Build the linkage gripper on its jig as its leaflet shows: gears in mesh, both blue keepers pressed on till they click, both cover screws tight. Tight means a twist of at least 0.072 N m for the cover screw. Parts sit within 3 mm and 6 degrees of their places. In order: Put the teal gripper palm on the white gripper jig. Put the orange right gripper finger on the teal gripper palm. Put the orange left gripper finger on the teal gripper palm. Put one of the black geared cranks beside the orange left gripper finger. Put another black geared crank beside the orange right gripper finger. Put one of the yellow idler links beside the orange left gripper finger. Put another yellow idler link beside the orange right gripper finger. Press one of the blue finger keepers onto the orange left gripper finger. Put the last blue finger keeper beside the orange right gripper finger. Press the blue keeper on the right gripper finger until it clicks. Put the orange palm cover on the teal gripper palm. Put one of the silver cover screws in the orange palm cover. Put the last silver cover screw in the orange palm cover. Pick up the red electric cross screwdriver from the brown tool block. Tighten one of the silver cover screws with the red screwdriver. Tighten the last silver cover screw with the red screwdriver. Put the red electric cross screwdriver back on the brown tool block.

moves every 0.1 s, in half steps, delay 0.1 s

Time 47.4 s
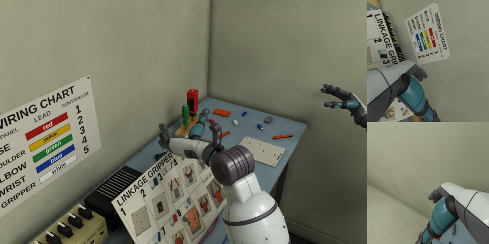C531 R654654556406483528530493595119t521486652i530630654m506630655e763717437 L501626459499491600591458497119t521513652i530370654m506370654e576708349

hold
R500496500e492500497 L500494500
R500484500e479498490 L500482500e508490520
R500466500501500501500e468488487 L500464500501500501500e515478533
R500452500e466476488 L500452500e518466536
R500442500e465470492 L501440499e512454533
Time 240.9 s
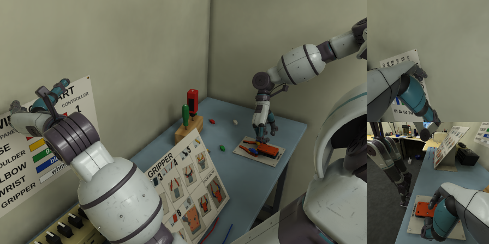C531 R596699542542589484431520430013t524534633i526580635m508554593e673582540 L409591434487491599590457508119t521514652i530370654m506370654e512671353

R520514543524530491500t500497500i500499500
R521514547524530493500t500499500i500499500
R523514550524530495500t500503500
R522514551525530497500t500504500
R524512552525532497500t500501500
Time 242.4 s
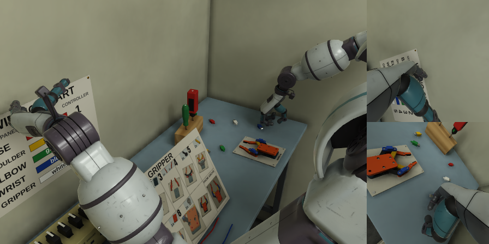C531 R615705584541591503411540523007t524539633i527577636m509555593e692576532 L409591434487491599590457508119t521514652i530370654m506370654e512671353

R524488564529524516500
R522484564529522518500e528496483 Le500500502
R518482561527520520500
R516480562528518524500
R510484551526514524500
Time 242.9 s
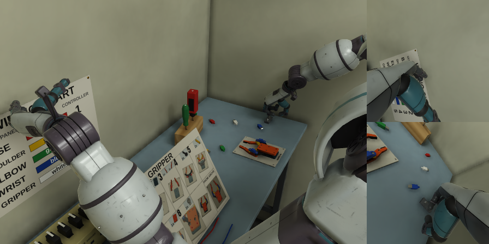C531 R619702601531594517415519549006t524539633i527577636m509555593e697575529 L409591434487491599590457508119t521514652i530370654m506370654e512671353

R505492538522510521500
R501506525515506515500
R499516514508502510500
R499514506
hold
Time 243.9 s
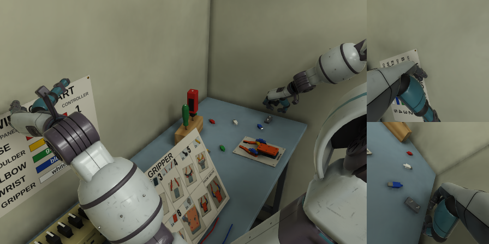C531 R620702610517594530418497557006t524539633i527577636m509555593e699575528 L409591434487491599590458508119t521514652i530370654m506370654e512671353

R484516499
R476524497
R473526494
R477526491
R484524489
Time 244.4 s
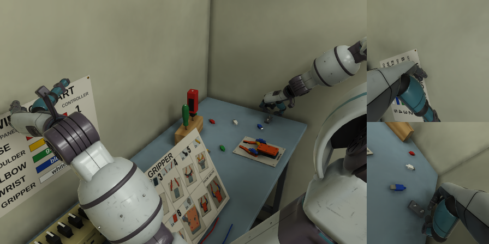C531 R615707610517594530418497557006t524539633i527577636m509555593e694577531 L409591434487491599590457508119t521514652i530370654m506370654e512671353

R494520491
R497516495500498500500
R498512500
R498510500
hold
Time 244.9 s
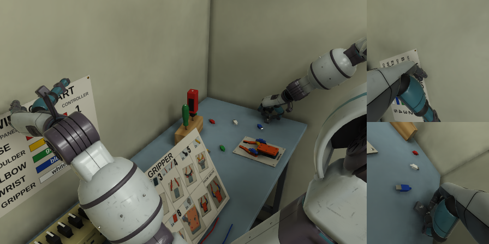C531 R613711608517594530418496557006t524539633i527577635m509555593e690578533 L409591434487491599590458508119t521514652i530370654m506370654e512671353

hold
hold
hold
R500500500i500502502
R500494500i499502502
hold
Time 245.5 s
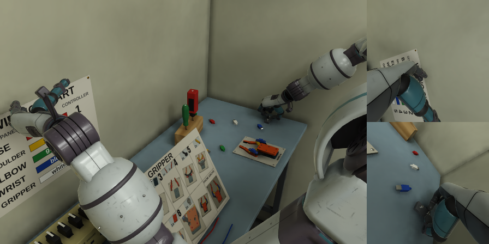C531 R613711608517594530418496557006t524539633i527577635m509555593e690578533 L409591434487491599590457508119t521514652i530370654m506370654e512671353

R500496502
R500498500i500499499
hold
hold
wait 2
R500500502t500503500i501496500
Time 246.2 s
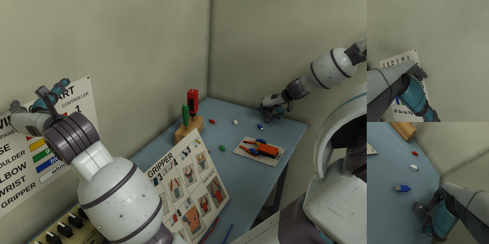C531 R613710608517594530418497557006t524539633i526577635m509555593e691578533 L409591434487491599590458508119t521514652i530370654m506370654e512671353

Rt500505500i501495500
Ri501495500
Rt499503500i500495500
Rt500503500i500495500
Rt500503500i500495500
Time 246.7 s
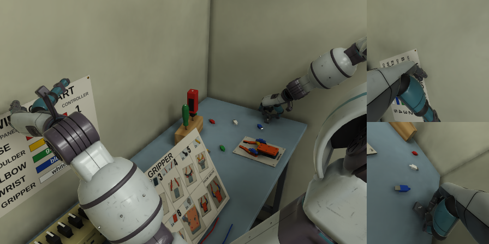C531 R613710609517594530418497557000t524544633i527571636m509555593e691578533 L409591434487491599590457508119t521514652i530370654m506370654e512671353

Rt500504500i500495500
Rt500500499i500499499
Rt501502498i501498498m500500498
Ri501498498m500499496
Rt501505498i501496498
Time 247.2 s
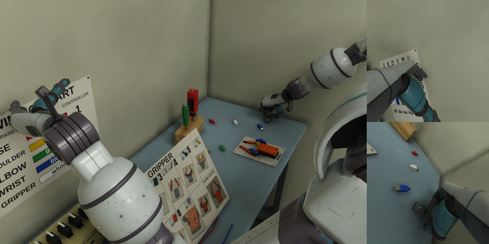C531 R613710609517594530418497557000t524545633i528568635m509555592e691578533 L409591434487491599590457508119t521514652i530370654m506370654e512671353

Rm500500496
Rm500500496
Rm500500496
Rm500500496
hold
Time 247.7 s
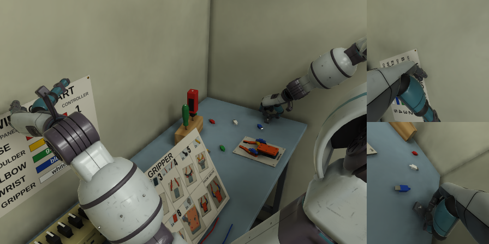C531 R613710609517594530418497557000t524546633i528568635m509554586e691578533 L409591434487491599590457508119t521514652i530370654m506370654e512671353

Rm500500496
R500498500
R500496500m500500496
R498492502
R498488500m500501498
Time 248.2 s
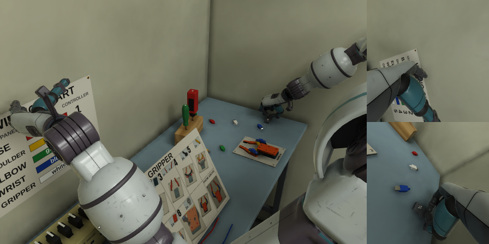C531 R614709609517594530418497557000t524546633i528568635m509554580e691578533 L409591434487491599590457508119t521514652i530370654m506370654e512671353

R500478500
R501470494500502500500
R498462479500508500500
R493460456500512500500
R490466429500518500500
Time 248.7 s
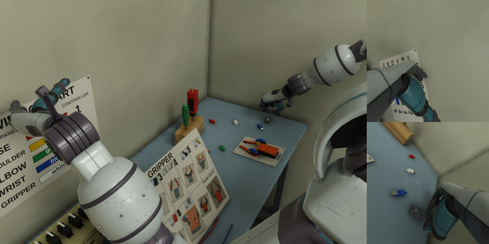C531 R613703606518594529420497559000t524546633i528568635m509555579e696576530 L409591434487491599590458508119t521514652i530370654m506370654e512671353

R488476410500524500500
R486484397500528498500
R483490394500528498500
R483494392500528498500
R485496393498528500500
